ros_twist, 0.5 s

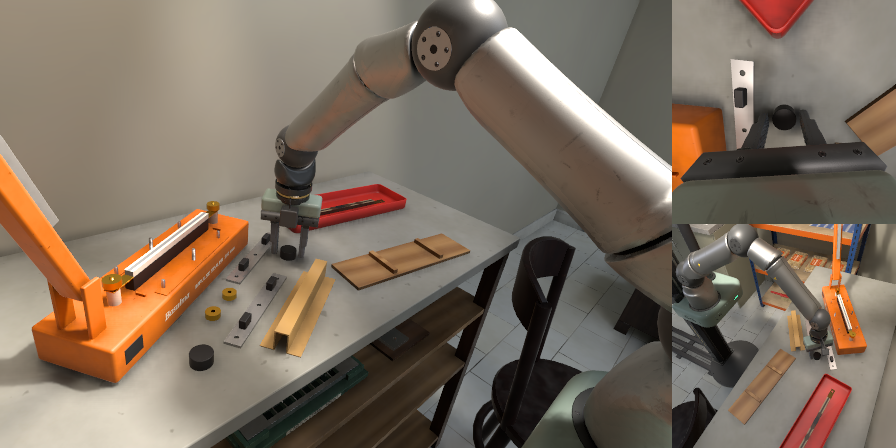R 669 -14 19, 4 -4 -100, -74 -67 0, 44. Base. Camera 107 484 465, 59 -67 -45, -70 -71 13

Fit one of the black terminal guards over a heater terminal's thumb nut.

twist: {linear: {x: 0.003, y: 0.003, z: 0.017}, angular: {x: 0.00, y: 0.00, z: 0.05}}
gripper: {position: 0.000}
cmd_vel: {linear: {x: 0.000, y: 0.000}, angular: {z: 0.000}}
